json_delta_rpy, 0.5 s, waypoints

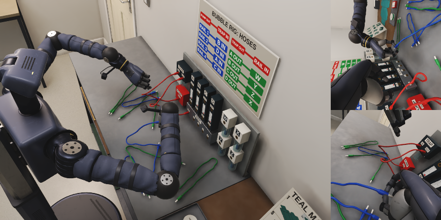R 515 -169 146, -11 10 -99, 69 73 0, 0, tips 18 35 106, 19 55 107, 6 45 63, -10 43 56, -22 42 51. L 569 -14 255, 70 -20 -68, 28 96 0, 12, tips 15 -28 124, 15 -66 125, 6 -44 74, -10 -40 66, -22 -39 59. Base. Camera -78 -871 1157, 47 53 -71, 75 -66 0

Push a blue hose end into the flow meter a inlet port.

{"right": {"position": {"x": -55.2, "y": 65.5, "z": -23.4}, "rotation": {"roll": 0.3, "pitch": 0.2, "yaw": 20.7}, "thumb": {"thumb_x": 1.9, "thumb_y": 14.7, "thumb_z": -8.1}, "index": {"index_x": 2.6, "index_y": -13.0, "index_z": -8.6}, "middle": {"middle_x": 0.0, "middle_y": 0.0, "middle_z": -0.1}, "ring": {"ring_x": 0.8, "ring_y": -0.5, "ring_z": -0.5}, "little": {"little_x": -0.1, "little_y": -0.1, "little_z": 0.3}}, "left": {"position": {"x": -88.2, "y": -13.6, "z": -57.5}, "rotation": {"roll": 0.1, "pitch": 0.3, "yaw": 0.0}, "grip": 0.14, "thumb": {"thumb_x": -0.7, "thumb_y": 0.6, "thumb_z": 0.0}, "index": {"index_x": -0.6, "index_y": -0.5, "index_z": -0.3}, "middle": {"middle_x": -0.1, "middle_y": 0.0, "middle_z": 0.1}, "ring": {"ring_x": 0.0, "ring_y": -0.4, "ring_z": -0.6}, "little": {"little_x": 0.4, "little_y": -0.5, "little_z": -0.2}}, "base": {"forward": -0.1, "left": 0.0, "turn_left": 0.0}}
